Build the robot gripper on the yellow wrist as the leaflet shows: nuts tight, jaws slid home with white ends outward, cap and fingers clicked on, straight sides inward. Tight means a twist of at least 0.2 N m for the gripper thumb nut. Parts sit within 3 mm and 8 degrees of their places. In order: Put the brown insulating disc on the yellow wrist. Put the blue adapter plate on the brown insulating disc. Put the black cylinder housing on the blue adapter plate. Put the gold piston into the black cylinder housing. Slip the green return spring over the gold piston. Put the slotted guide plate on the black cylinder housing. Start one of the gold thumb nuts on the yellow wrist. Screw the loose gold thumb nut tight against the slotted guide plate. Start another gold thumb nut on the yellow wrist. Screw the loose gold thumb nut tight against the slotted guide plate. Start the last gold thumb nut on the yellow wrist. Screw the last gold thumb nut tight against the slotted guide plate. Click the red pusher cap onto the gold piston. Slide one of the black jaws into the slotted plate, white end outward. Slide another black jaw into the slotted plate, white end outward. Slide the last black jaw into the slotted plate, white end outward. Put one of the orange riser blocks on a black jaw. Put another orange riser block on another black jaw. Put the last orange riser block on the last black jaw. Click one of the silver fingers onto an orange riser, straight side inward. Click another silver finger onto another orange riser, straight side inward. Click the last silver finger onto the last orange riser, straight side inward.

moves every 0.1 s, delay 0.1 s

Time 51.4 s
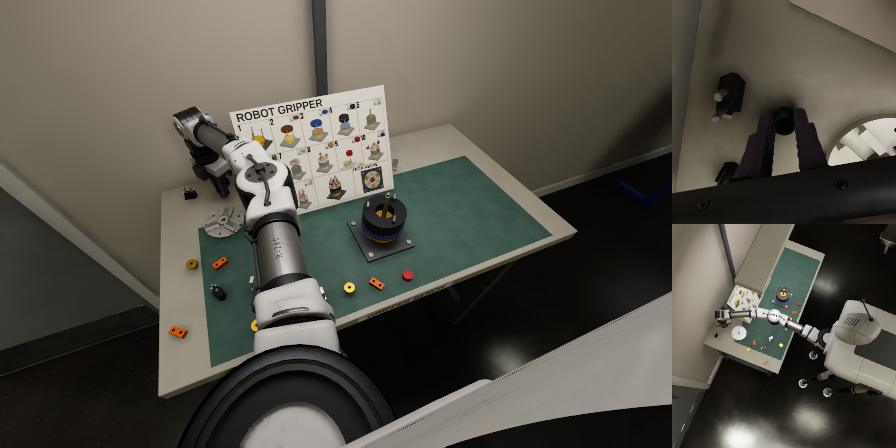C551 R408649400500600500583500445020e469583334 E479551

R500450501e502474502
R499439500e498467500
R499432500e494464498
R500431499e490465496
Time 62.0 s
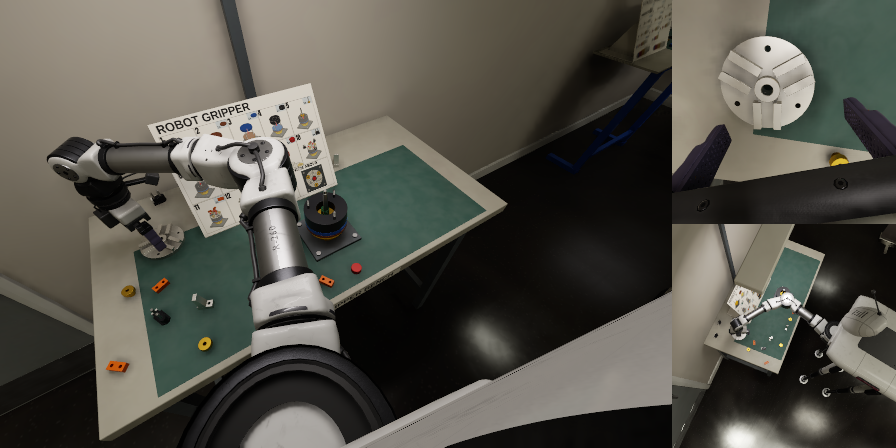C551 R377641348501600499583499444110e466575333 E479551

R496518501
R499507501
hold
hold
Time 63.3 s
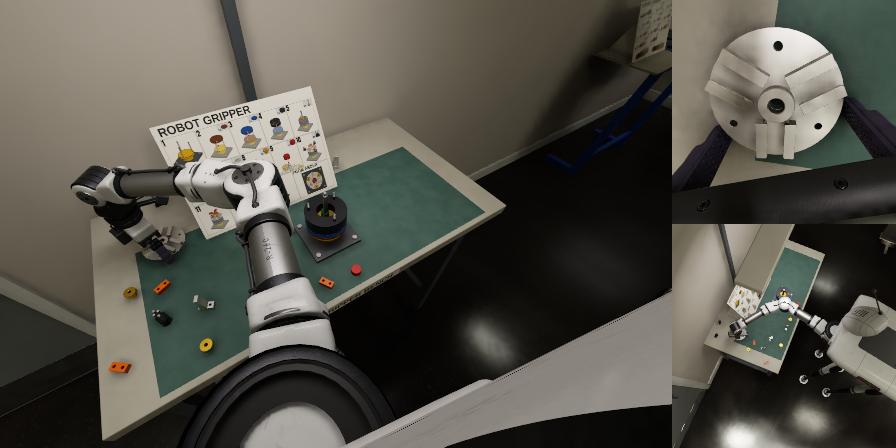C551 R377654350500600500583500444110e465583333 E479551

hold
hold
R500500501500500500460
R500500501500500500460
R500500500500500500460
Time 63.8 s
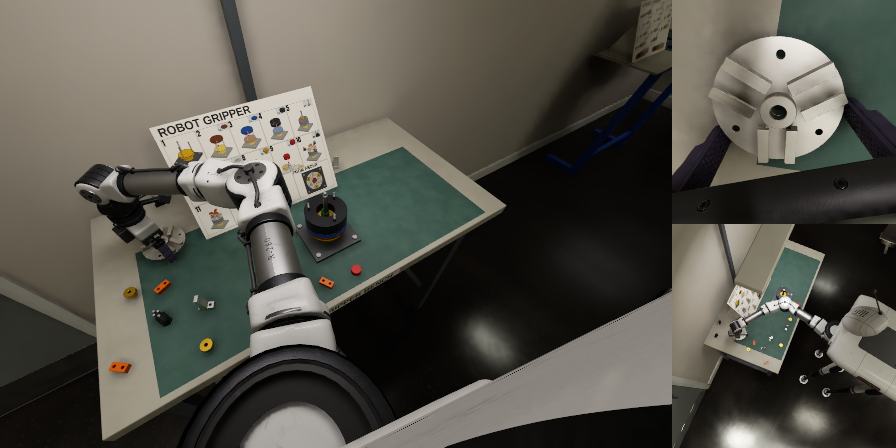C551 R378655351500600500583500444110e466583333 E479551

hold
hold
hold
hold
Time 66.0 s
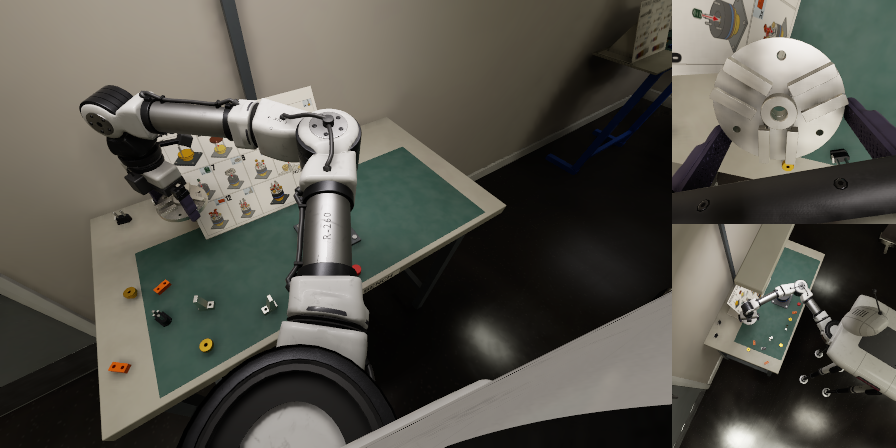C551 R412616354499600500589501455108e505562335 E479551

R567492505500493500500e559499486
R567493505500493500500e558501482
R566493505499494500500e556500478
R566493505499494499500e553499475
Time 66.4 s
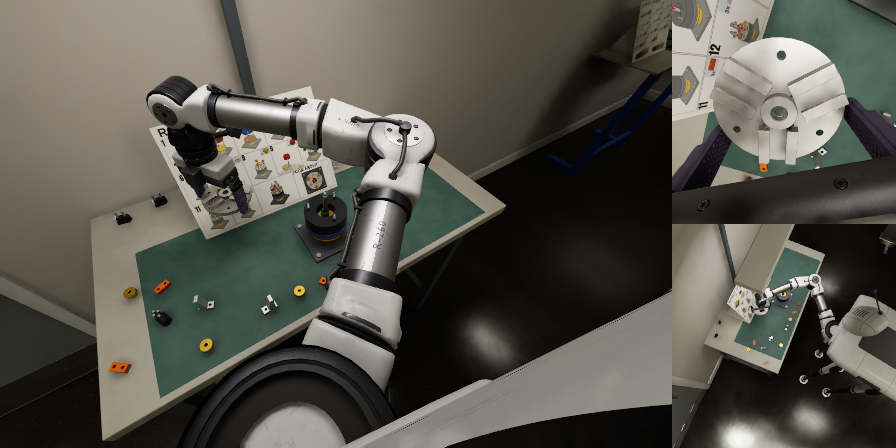C551 R439614356499600500593501463108e528562329 E479551

R567492505500494500500e550499472
R567492505500493500500e549502469
R566493505500494500500e546504467
R564493505500494499500e539503468
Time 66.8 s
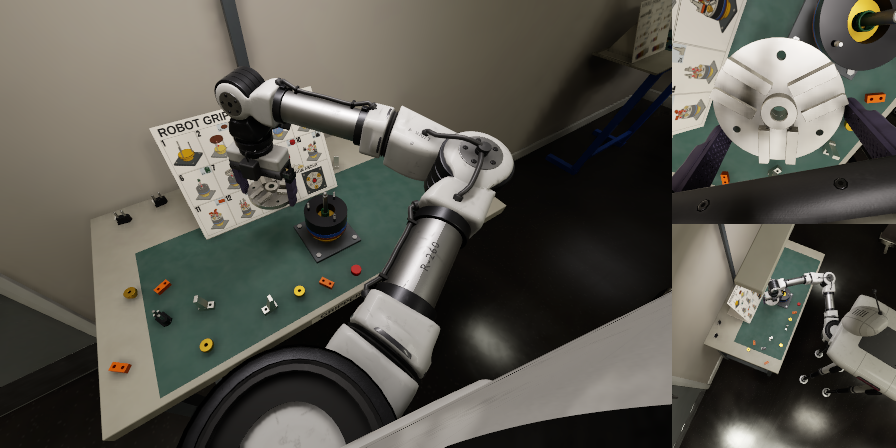C551 R465611359499600500596501472108e548563317 E479551

R560494504500494499500e534503469
R546499503500495500500e524503476
R530504502
R514505501500499499500
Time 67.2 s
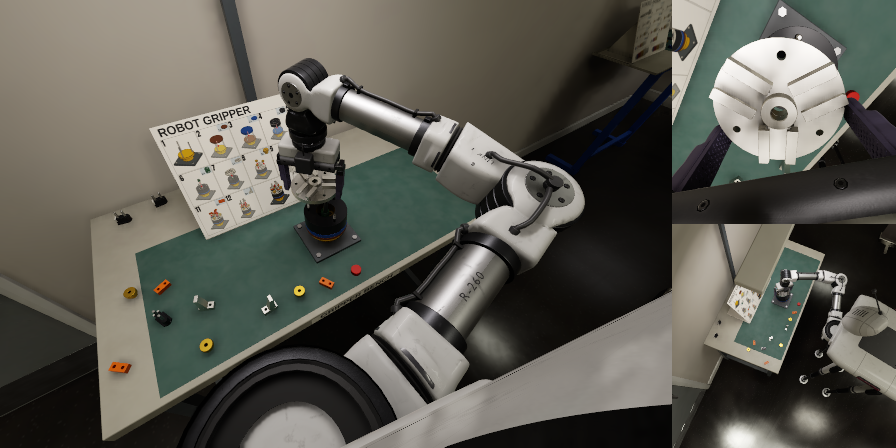C551 R487610361499600500598501479108e559565307 E479551

hold
hold
R499499500500500500500
hold
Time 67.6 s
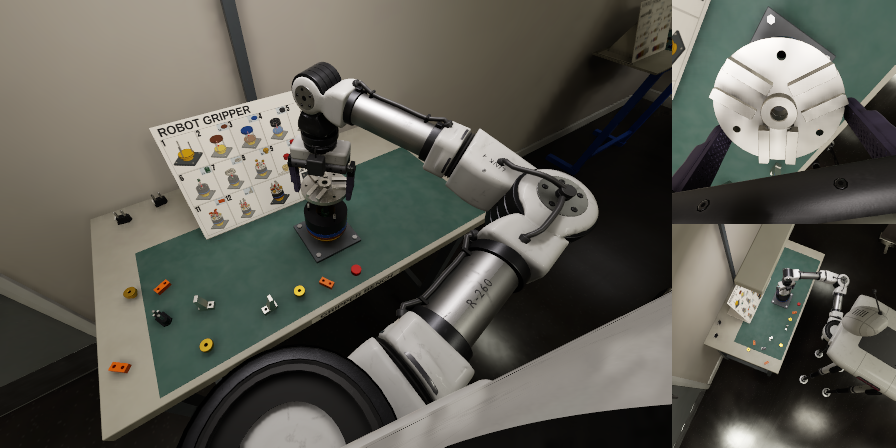C551 R489611361500600500598500479108e560565306 E479551

R500501500
R500505499501499500500
R500508499
R500510499
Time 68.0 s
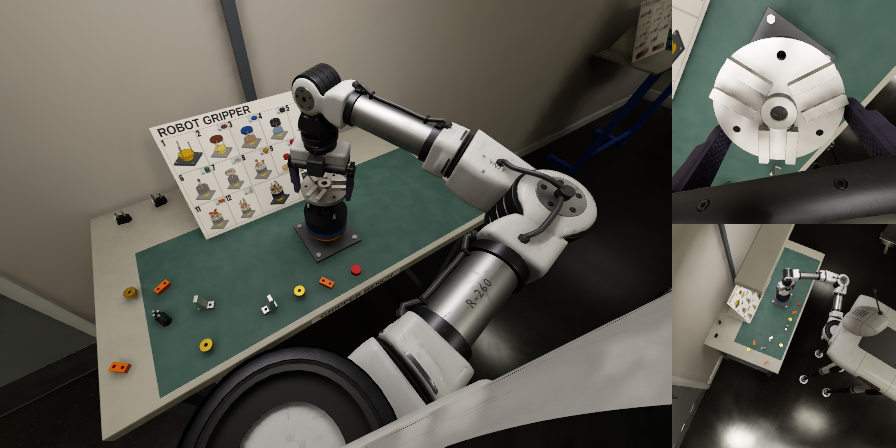C551 R489612361500600500598500480108e560566306 E479551

R500511500
R500512500
R500513500
R500514500
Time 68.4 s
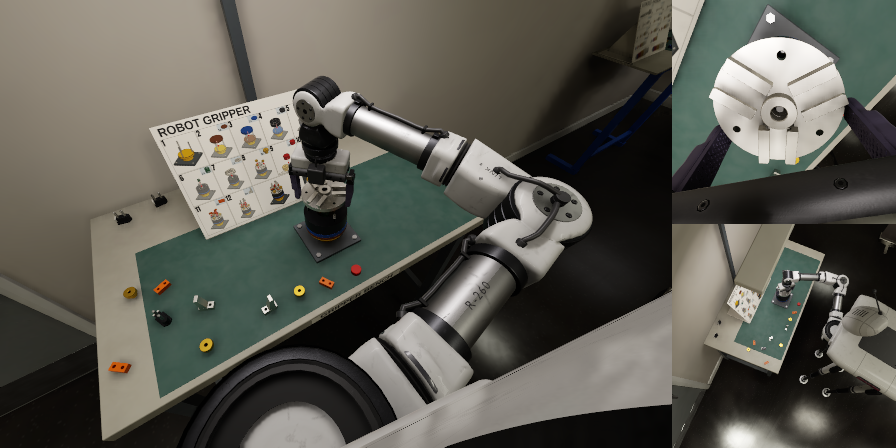C551 R489617361500600500598500480108e561569306 E479551

R500513500
R500511499
R500510499
R500510500e500503500
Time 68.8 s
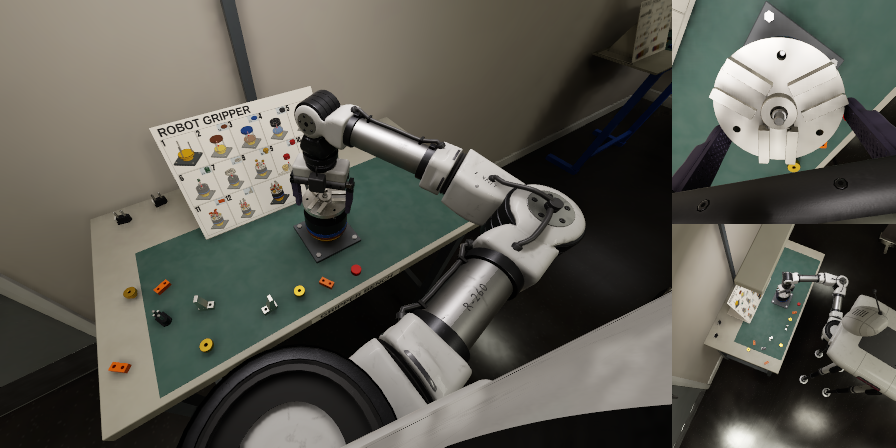C551 R489623361500600500598500480108e561572306 E479551

R500511500e499503501
R500511500e499504501
R500510500e500504500
R500508500
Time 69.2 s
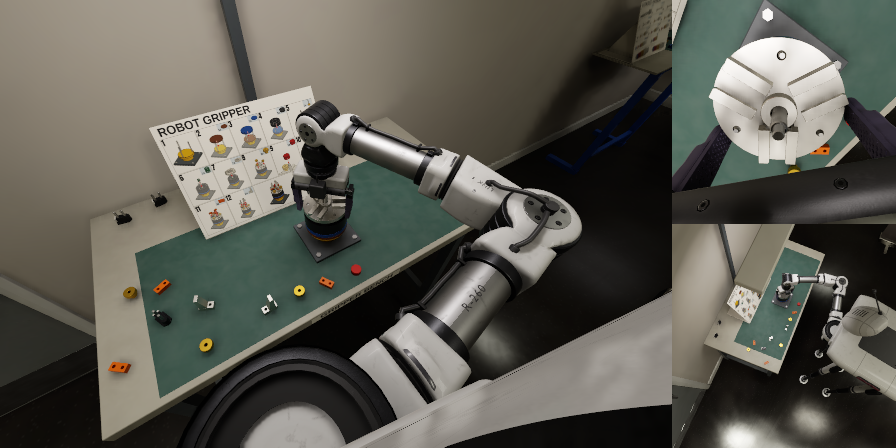C551 R489627361500600500598500480108e561573306 E479551

R500504500
hold
hold
R500501500500500500510
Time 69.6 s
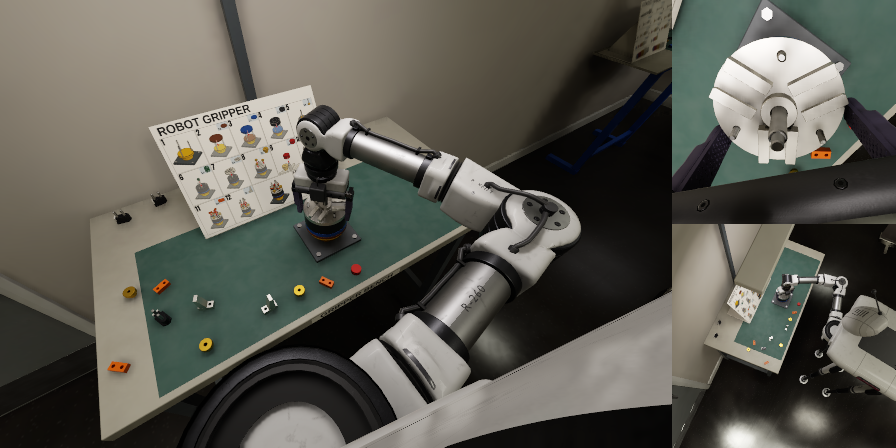C551 R489628361500600500598500480108e561573306 E479551

hold
R499500497
R498499493
R498490492
R499478495
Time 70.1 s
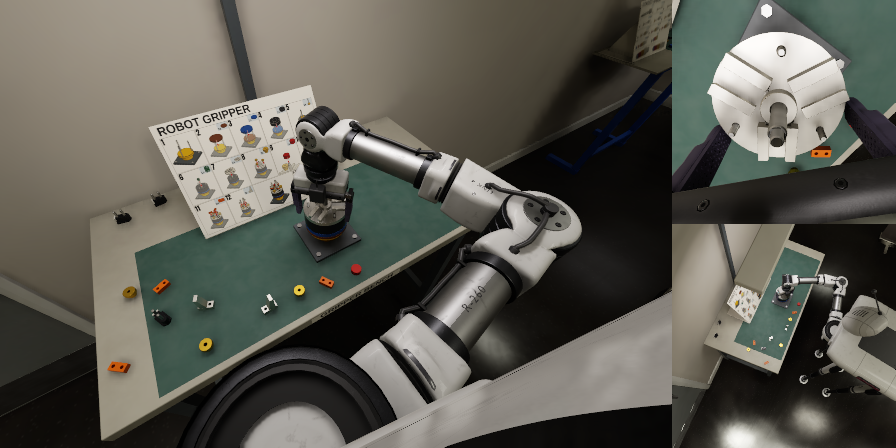C551 R489628359500600500598500480110e562573305 E479551

R491468495500499500500
R475464492500498500500e488480512
R457475486500497500460e479482521
R444494481500496500460e471489528
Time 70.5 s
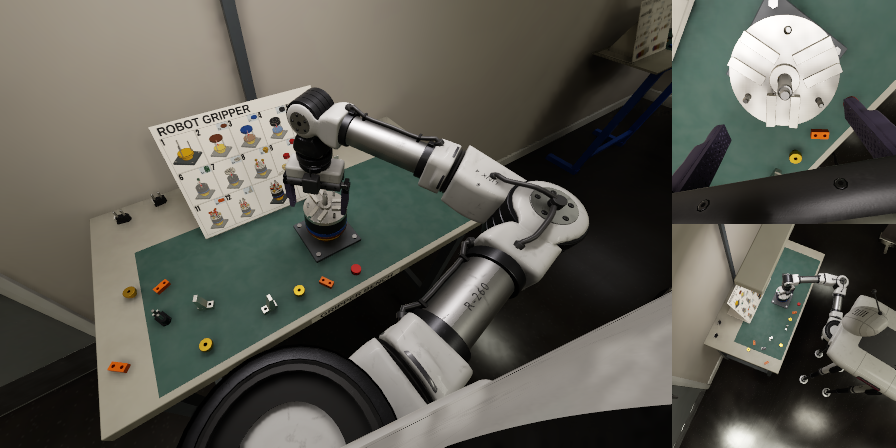C551 R482616356500600501598500482110e557567309 E479551

R438512478499495500460e466502532
R436517478499495500500e462504533
R436517478500495501500e458506532
R436516478501495501460e455504530
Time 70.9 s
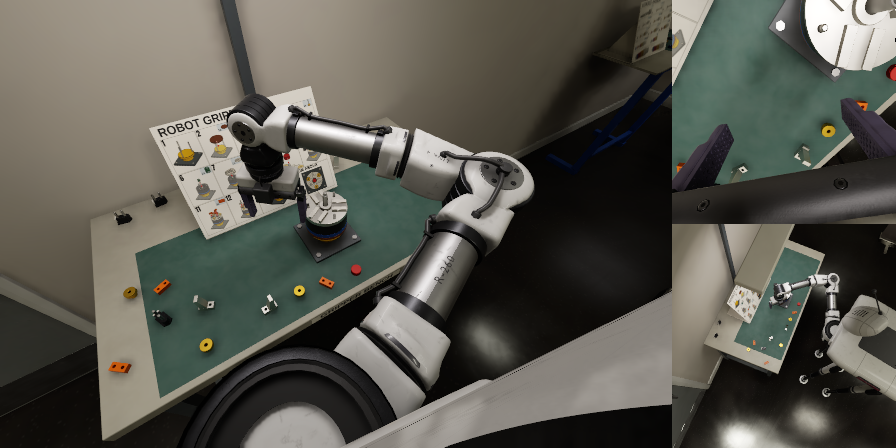C551 R458620347500600500599500488090e542567322 E479551

R436516478500495501463e449505529
R436517478500495500500e445506527
R436517478500495500500e441508524
R436517478500495500500e440508520
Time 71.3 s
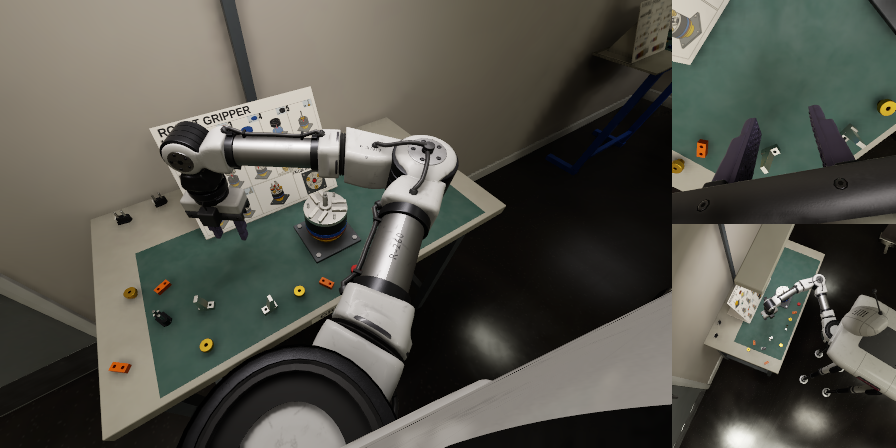C551 R433627338501600500600499495046e520570333 E479551

R437516478500495501500e439507515
R437517478500495501500e438508510
R437517478500494501500e436509506
R436516478500494500500e435510501
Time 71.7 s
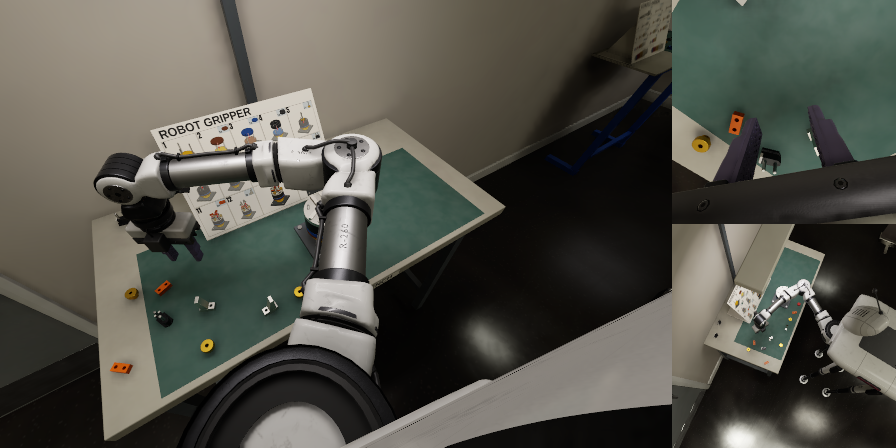C551 R407634329500600500600500502046e494573337 E479551

R437516478500495500500e435508496
R439518479501495500500
R450519484501496501500
R469523489
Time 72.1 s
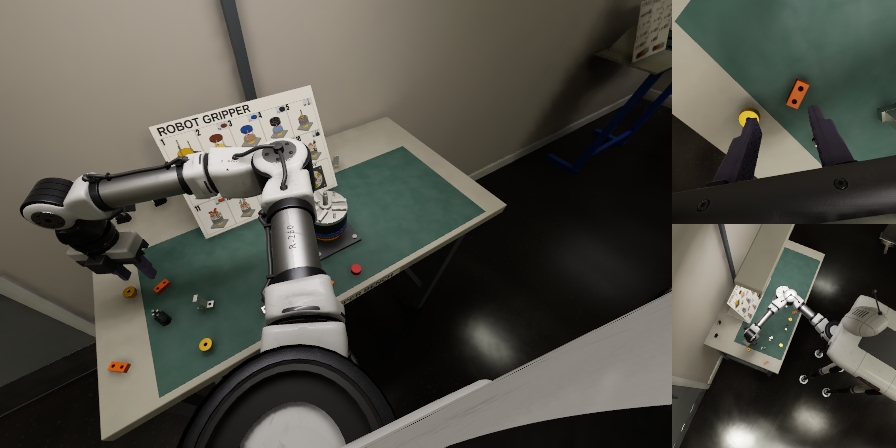C551 R382639319501600500600499509046e469576334 E479551

R487520496500499501500
R496511499
hold
hold
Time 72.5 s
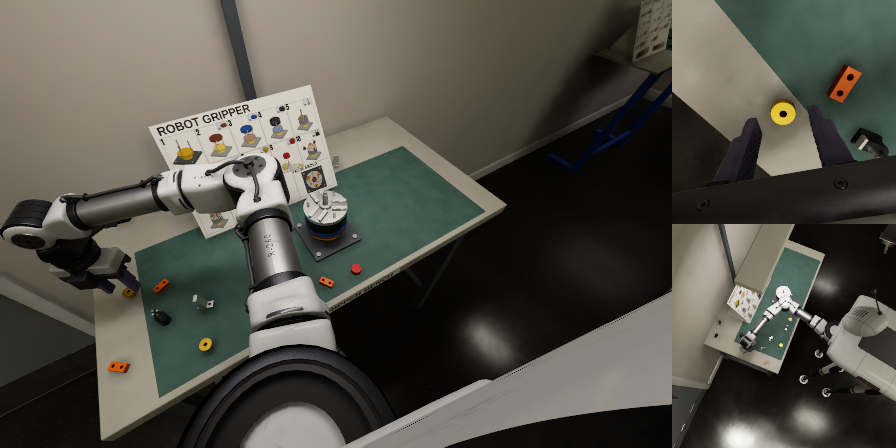C551 R377646317500600500599500511046e465580333 E479551

hold
R500509501
R500516501e498506499
R500516501e498506499
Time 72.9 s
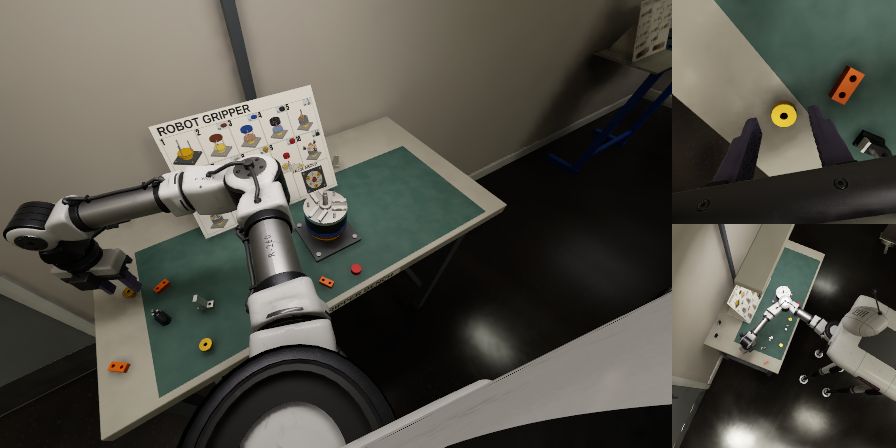C551 R377649317500600500599500511046e465582333 E479551

R500508501e501500500
R500504500e500501500
hold
R500500500
R500500500500500500460
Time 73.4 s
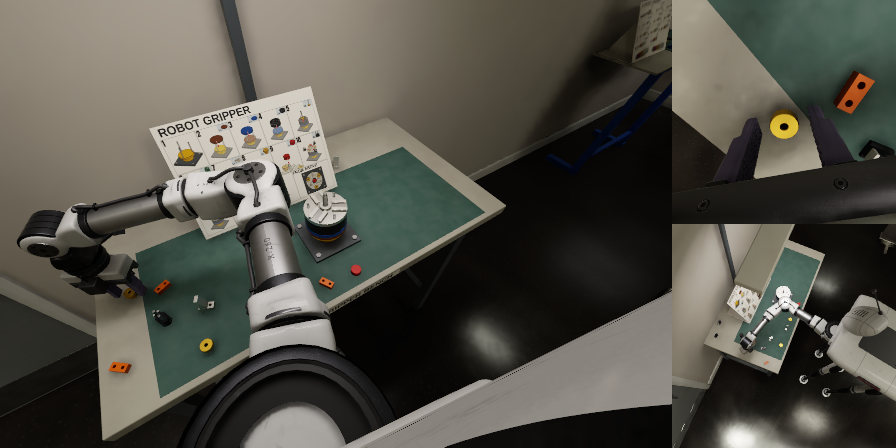C551 R377652317500600500599500511046e465583333 E479551

R500500500500500500460
R500500500500500500460
R500500500500500500460
hold
hold
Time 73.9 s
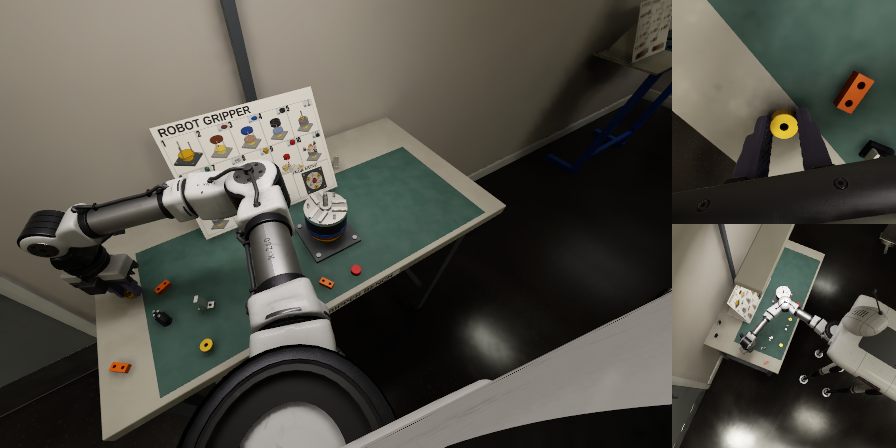C551 R377652317500600500599500511024e465583333 E479551

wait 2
R501487500
R503473501500498500500
R513460506500488500500
R526458513500477500500e527477507
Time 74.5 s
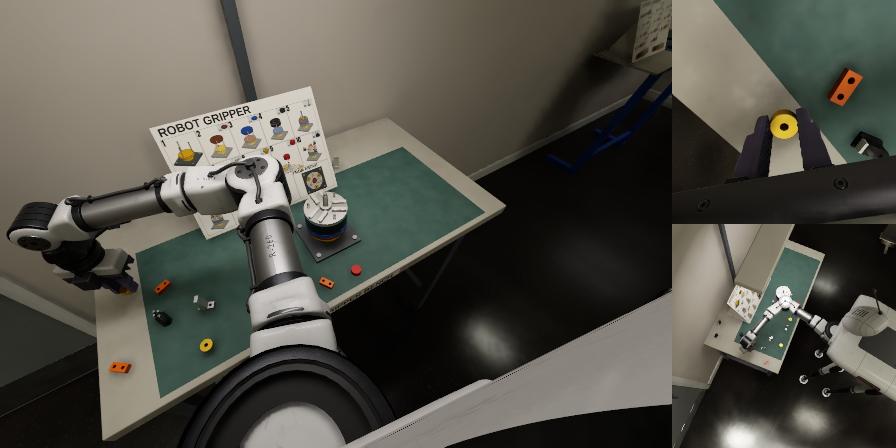C551 R379643318500600500599500517024e468579334 E479551

R542465520500464500500e544480509
R553475524499455499500e555488508
R559482527499450499500e559493505
R559483527500449499500e559494501
